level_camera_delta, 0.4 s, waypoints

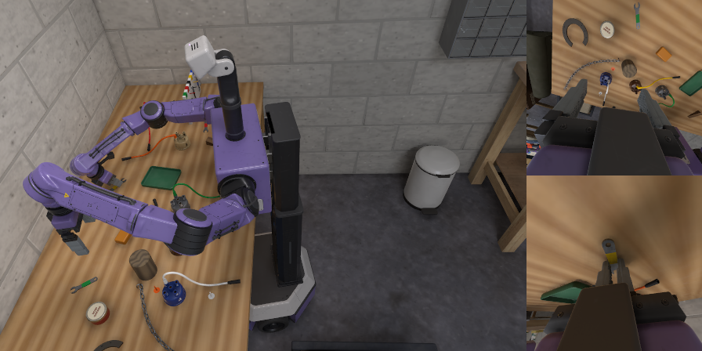R -704 1169 1065, 23 91 35, -83 0 55, 14. L -521 805 550, 0 100 0, -15 0 99, 94. Base. Camera 1186, -4 74 68, 100 6 0

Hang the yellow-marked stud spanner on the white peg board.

R500480501500500500495 L466544502495483502463 B500500500
